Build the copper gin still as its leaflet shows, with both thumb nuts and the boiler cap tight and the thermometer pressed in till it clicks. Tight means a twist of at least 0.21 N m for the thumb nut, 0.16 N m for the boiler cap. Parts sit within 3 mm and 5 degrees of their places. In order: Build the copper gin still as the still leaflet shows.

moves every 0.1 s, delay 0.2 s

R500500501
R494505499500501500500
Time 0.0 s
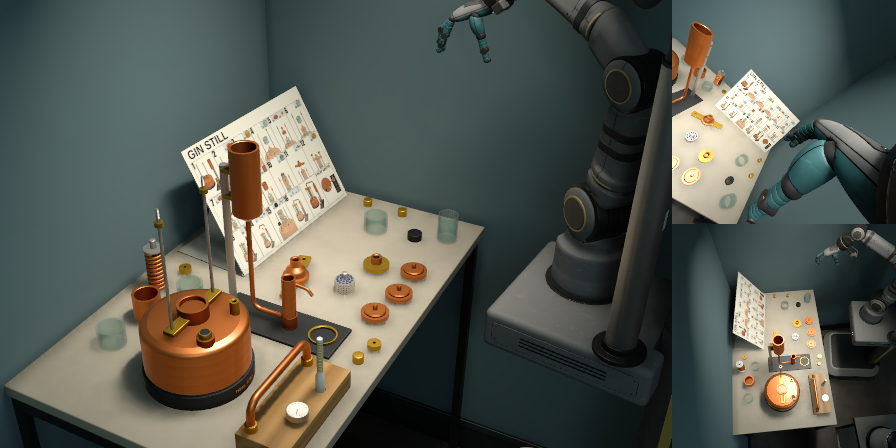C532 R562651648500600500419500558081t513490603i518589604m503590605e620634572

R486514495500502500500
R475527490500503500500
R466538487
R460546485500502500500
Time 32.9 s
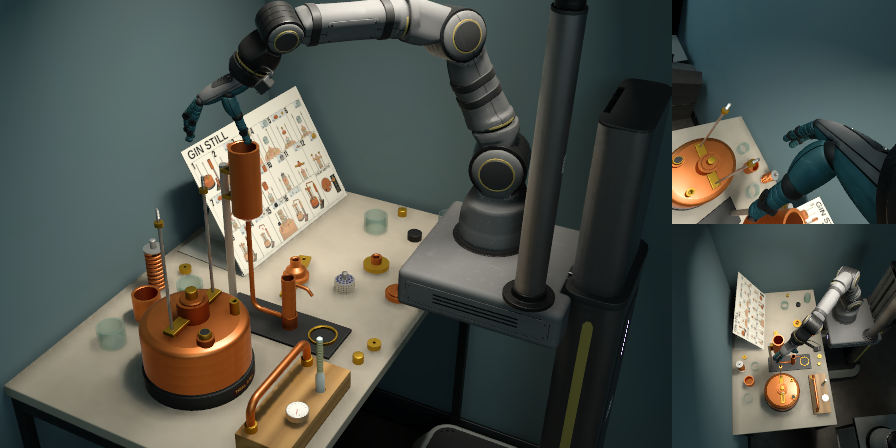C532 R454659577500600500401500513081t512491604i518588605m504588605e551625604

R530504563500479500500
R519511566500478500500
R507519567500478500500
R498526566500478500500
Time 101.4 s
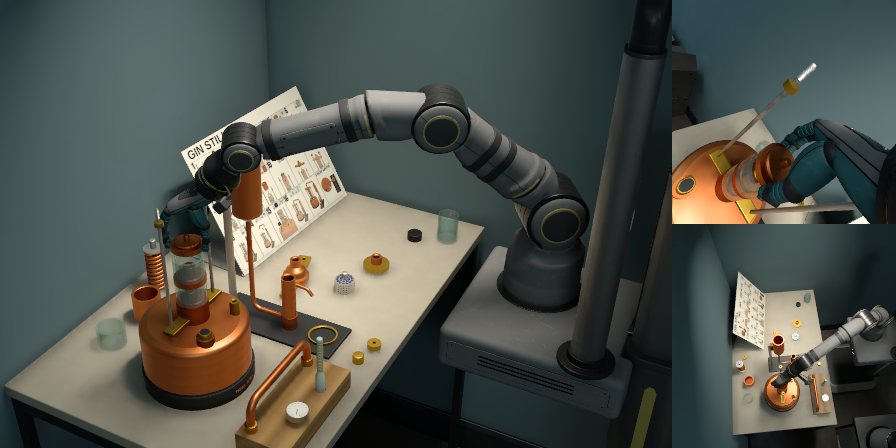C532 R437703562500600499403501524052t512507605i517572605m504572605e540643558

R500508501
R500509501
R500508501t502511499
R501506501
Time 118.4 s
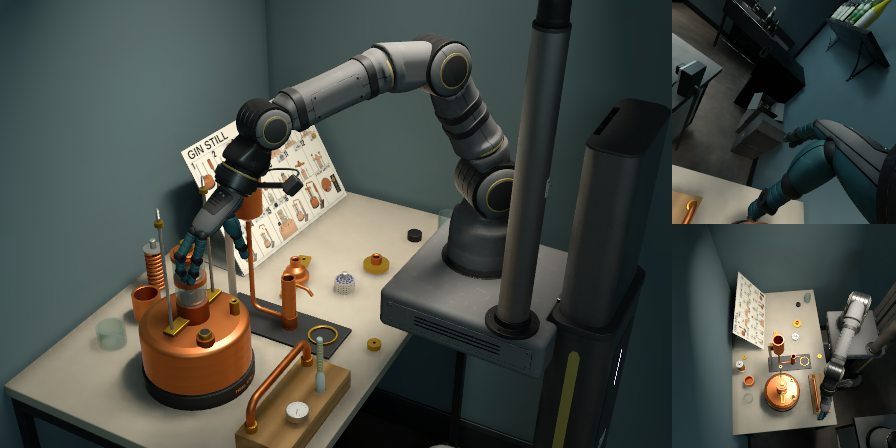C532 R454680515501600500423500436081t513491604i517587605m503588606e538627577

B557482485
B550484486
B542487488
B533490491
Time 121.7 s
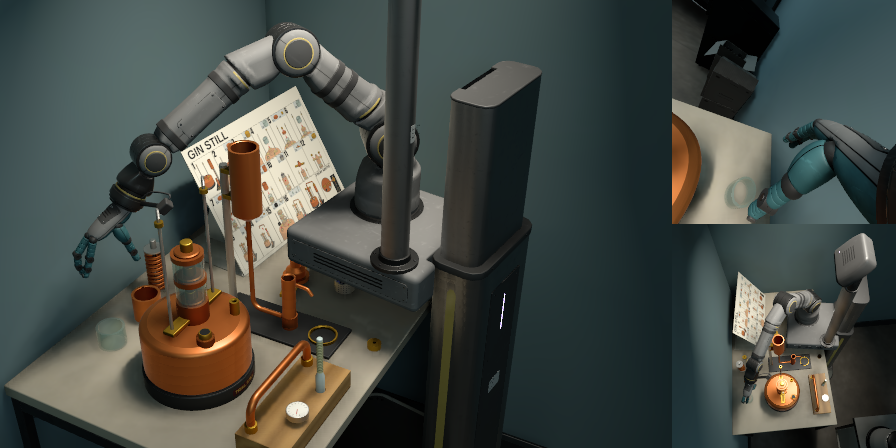C532 R398727578501600501415501448081t513491604i517587605m503588606e479641624

R488560511499483501500
R492555509499487501500
R495543505499491500500
R498531503
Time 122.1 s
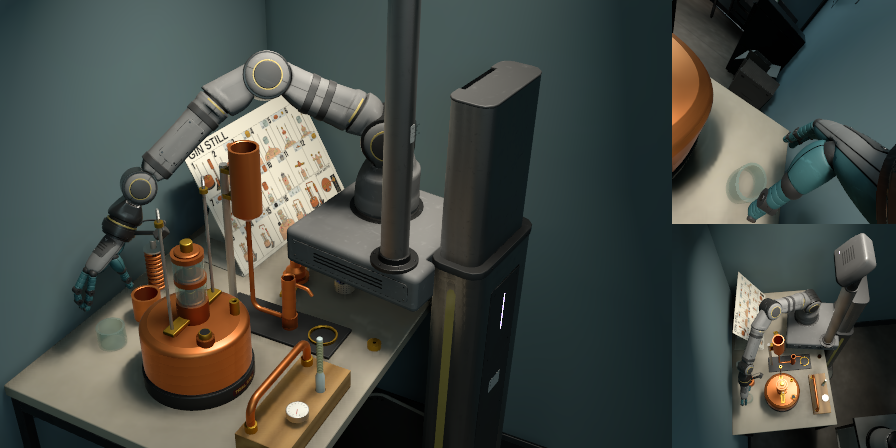C532 R392747583501600500429501430081t513491604i517587605m503588606e467659635

R500519502500497500500
R500511502
hold
hold
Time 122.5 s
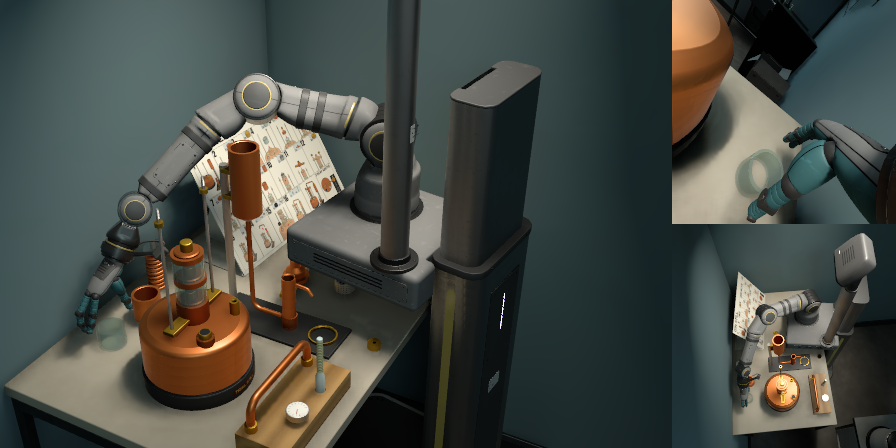C532 R391760584501600500435501424081t513491604i517587605m503588606e464670638

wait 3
R501499500
hold
hold
R501499500
hold
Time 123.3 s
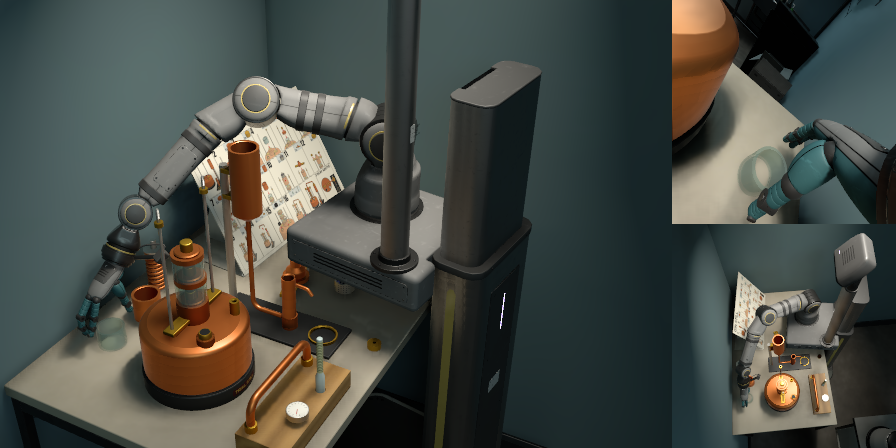C532 R391761584501600500435501424081t513491604i517587605m503588606e463671638

hold
R501510500t500505501i500495500m500495500
R501519500t500510501i500490500m500490500
R501519500t500513501i500490500m500489500
R501511500t499512500m500489500
Rt499510500i500493499m500489500
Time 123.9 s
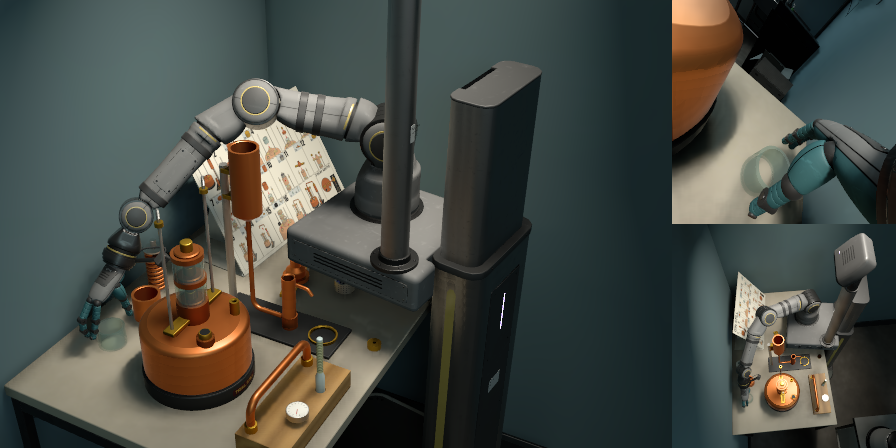C532 R391764584501600500435501424075t513495605i517581607m503584606e463673637

Rt500510500i500490500m500488500
Rt500502500i500499500m500500499
Rt500506499i500499500m500500499
Rt500511499i500497500m500499499
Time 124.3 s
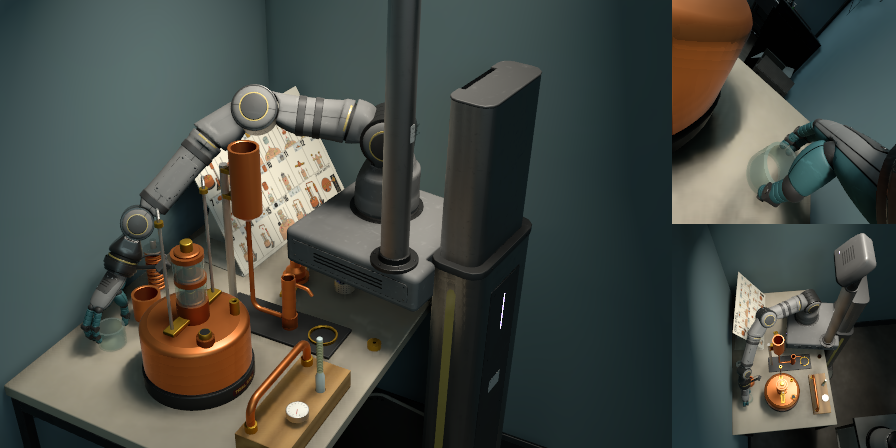C532 R392767584501600500435501424051t513507605i517571606m503571606e463675637

Ri500495500
Rt501511499i500492499m500494499
hold
R500492501
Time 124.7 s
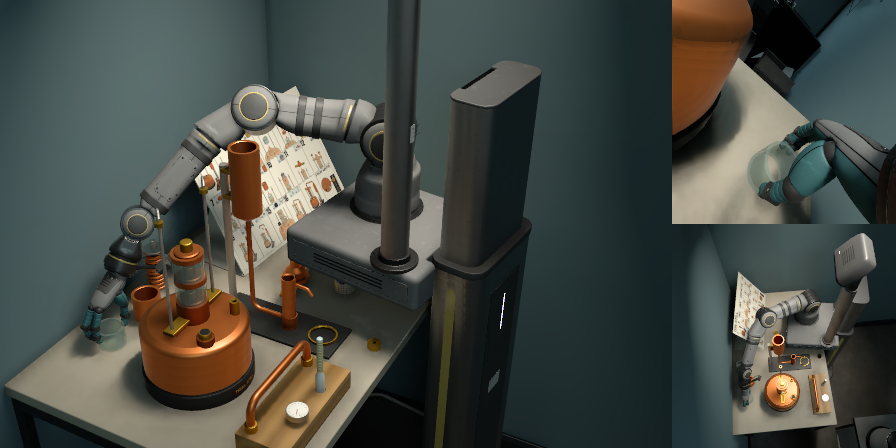C532 R392767584501600500435501424050t513509604i518572606m503572605e463675637

R500480501t500511499
R500463500500501500500
R500448500500502500500
R501437500500503500500
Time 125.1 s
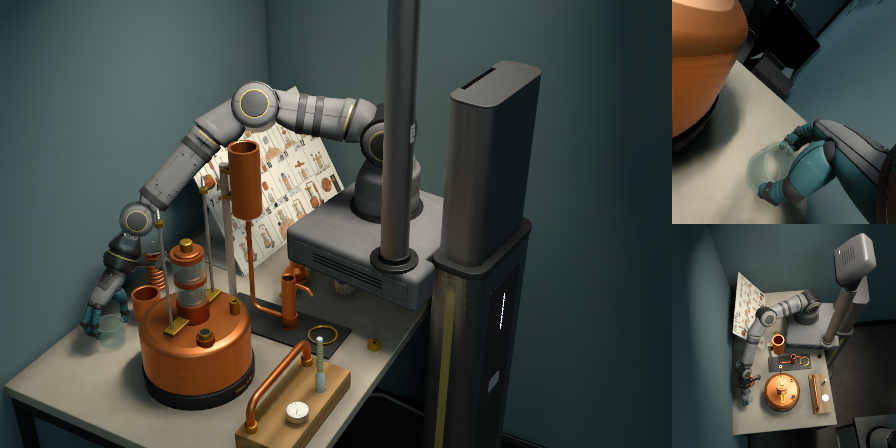C532 R392763584501600500435501424050t513509604i518571605m503571605e463674637

R502432500500503500500
R505430498500504500500
R508431496500506500500
R513432492500509500500
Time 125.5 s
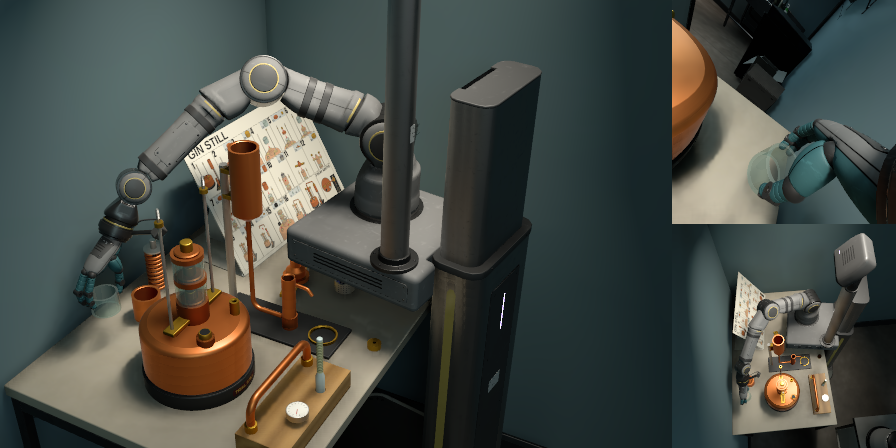C532 R392743583501600500433500426049t513509604i518570605m503571605e467660637

R519434488499511500500
R524436485500514500500
R528437484500517499500
R530438483500519499500
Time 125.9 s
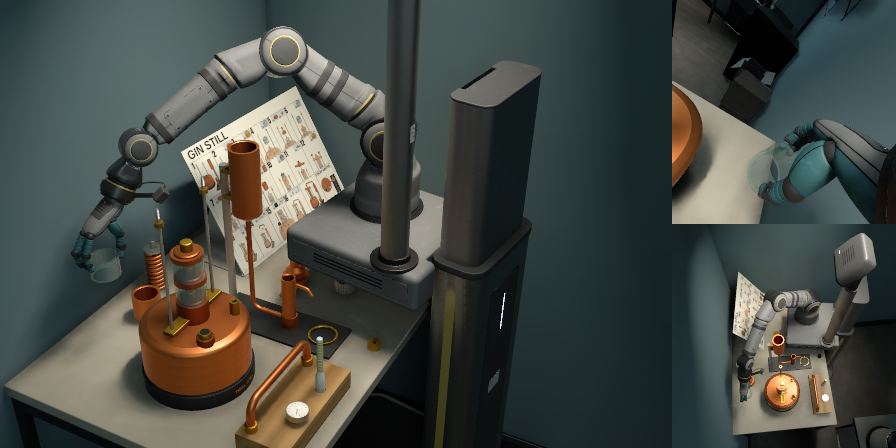C532 R396721580500600500426500433049t513509604i518570605m503571605e476645634

R532440482500521500500
R536444482500522500500
R541449481500523500500
R546458481500522500500
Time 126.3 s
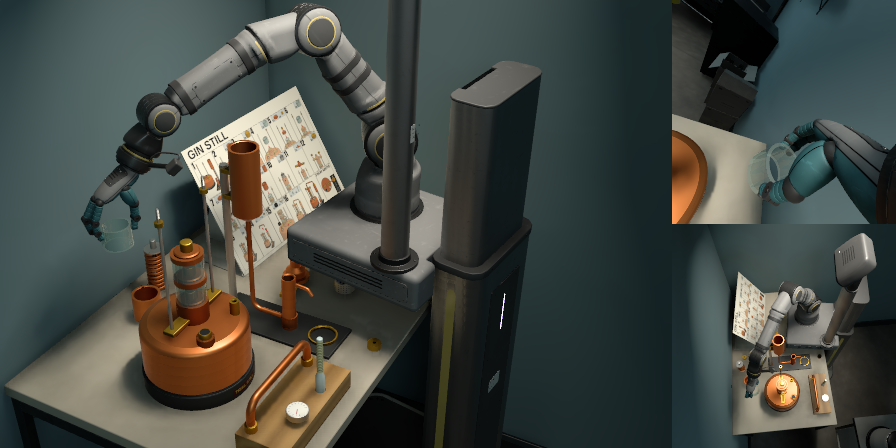C532 R406702574501600500413500451049t513509604i518570605m503571605e491631626

R551470481500520500500
R554483482500517500500
R554495483500515500500
R547503486500513500500
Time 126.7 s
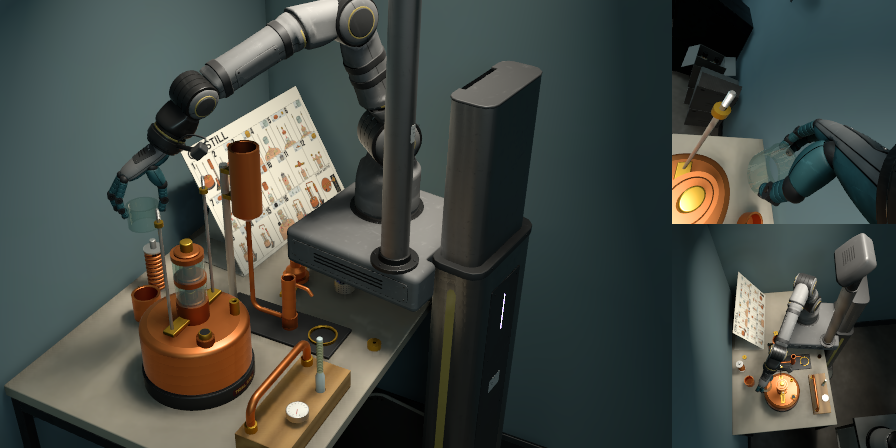C532 R421689567500600499404500474049t513509604i518570605m503571605e506624622

R534508490500510500500
R520509494500507500500
R510508498500504499500
R504505500
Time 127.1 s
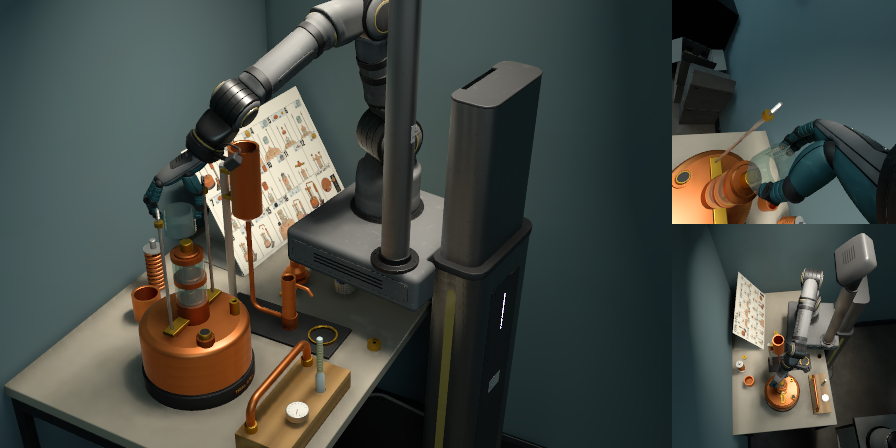C532 R436690562500600499401500488049t513509604i518570605m503571605e515622622

R502502501500501499500
hold
hold
hold
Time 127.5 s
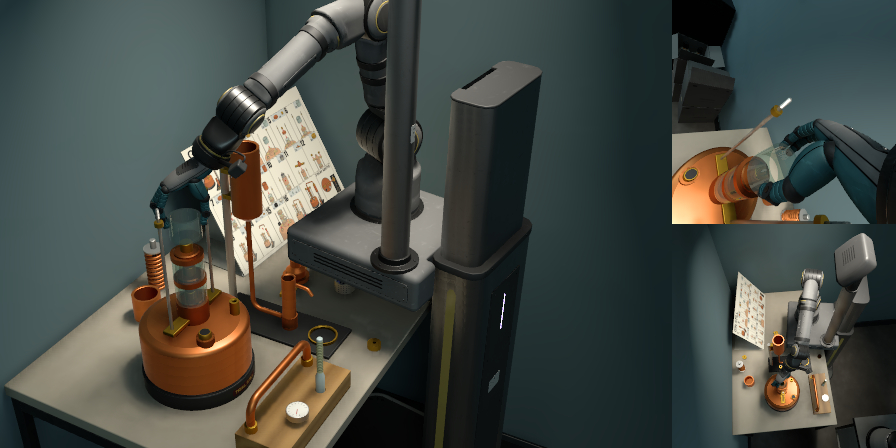C532 R437691562501600499400501490049t513509604i518570605m503571605e515622622

hold
hold
R499500502t499511499m501495500
hold
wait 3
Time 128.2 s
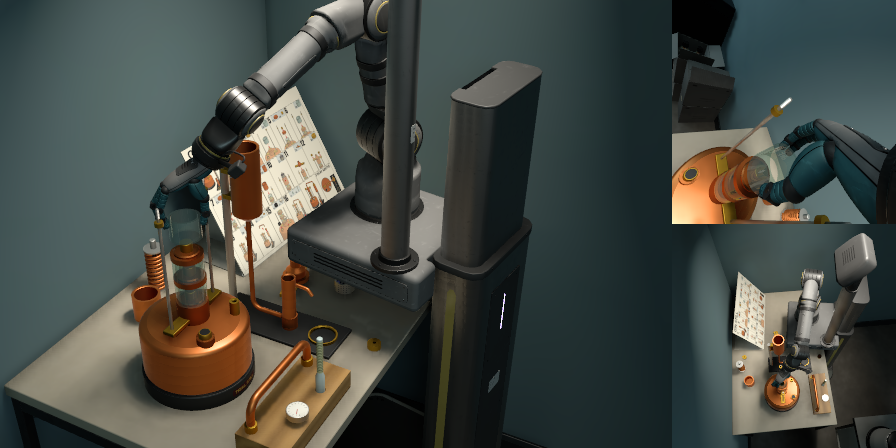C532 R437692562501600500400501490049t512509604i518570605m504572605e515622622

hold
hold
Rt501511499
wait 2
R500499500502500501500
R500500499504500502500
R500502498506500503500
R500503499505500502500
R500506500
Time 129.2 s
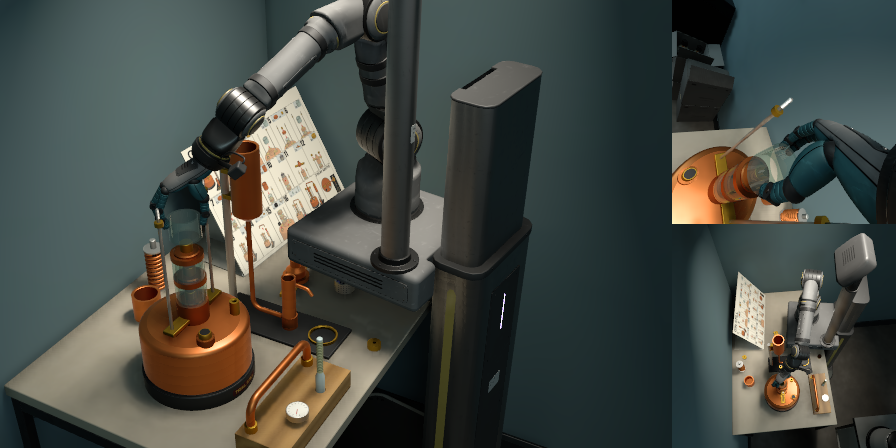C532 R437692561500600501400500490049t512509604i518570605m504572605e515622621

R500508500t502511499i499494500
R500512501
R500513501
R500512502
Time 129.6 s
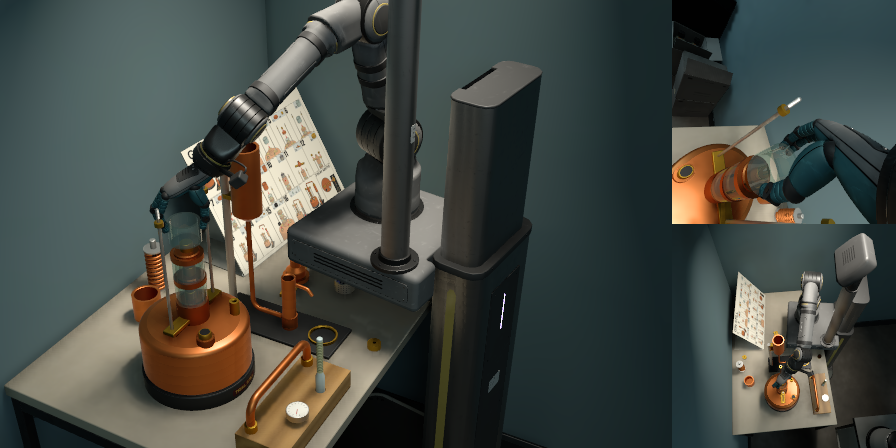C532 R437694561498600506400499490049t512509604i518570605m504571605e513623620

R500509502
R500506502
R500505502
hold
